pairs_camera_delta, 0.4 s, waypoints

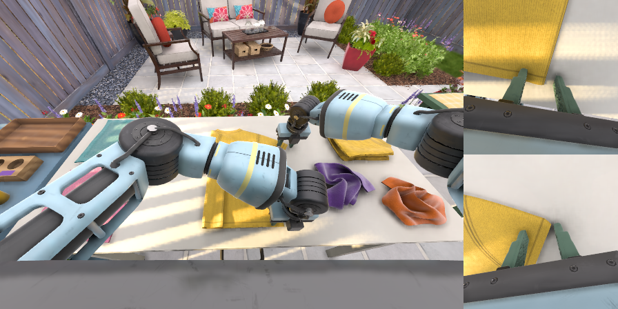R 230 -42 681, 0 47 88, 100 -2 1, 43. L 155 206 485, 0 62 78, 100 -1 1, 43. Base. Head 0 52. Camera 1302, 0 -62 -78

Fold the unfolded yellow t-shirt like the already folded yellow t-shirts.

R: position x=-6 y=+1 z=+2 rotation rx=-0.1 ry=+0.1 rz=-0.1 grip=-11 | L: position x=-6 y=+1 z=+2 rotation rx=+0.0 ry=+0.2 rz=-0.1 grip=-12 | base forward=+0 left=+0 turn_left=+0.0 | head pan=+0.1 tilt=+0.0
